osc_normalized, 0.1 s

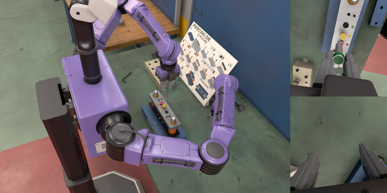R 540 -141 153, 0 0 -100, -81 -59 0, 72. L 369 36 251, 0 1 -100, -100 -7 0, 21. Base. Camera -37 -735 1077, 26 65 -71, 93 -37 -1

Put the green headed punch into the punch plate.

[0.000, 0.000, 0.000, 0.000, 0.000, 0.000, -0.53, -0.012, -0.049, -0.025, 0.002, 0.005, -0.020, 1.00, 0.000, 0.000, 0.000]
